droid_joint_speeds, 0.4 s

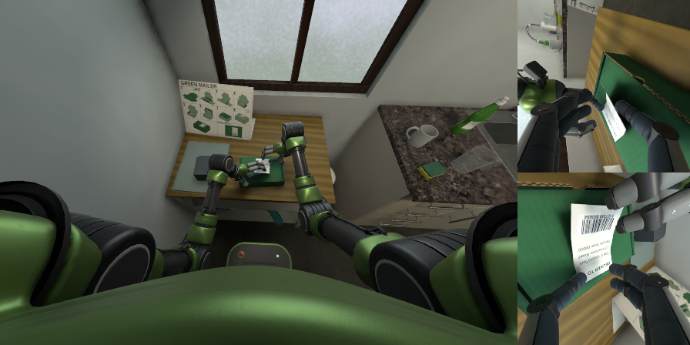R joints -13 20 85 2 -104 -72, 581 -16 112, 6 66 -75, 6 74 67, 32, tips 0 -34 148, 12 16 146, -12 16 146. L joints -9 -4 107 18 -91 -55, 499 14 120, 35 -81 -47, -19 43 -88, 32, tips 0 25 145, 12 -24 146, -12 -24 146. Torso joints 677. Base. Camera 97 3 864, 47 2 -88, 4 -100 0

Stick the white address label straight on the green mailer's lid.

[0.00, -0.01, 0.01, 0.00, 0.00, 0.00, 0.80, 0.000, 0.024, -0.005, 0.000, 0.000, 0.000, 0.000, 0.000, 0.000, 0.00, -0.01, 0.01, 0.00, 0.00, 0.00, 0.74, 0.000, 0.000, 0.000, 0.000, 0.000, 0.000, 0.000, 0.000, 0.000, 0.001, 0.000, 0.000, 0.000]
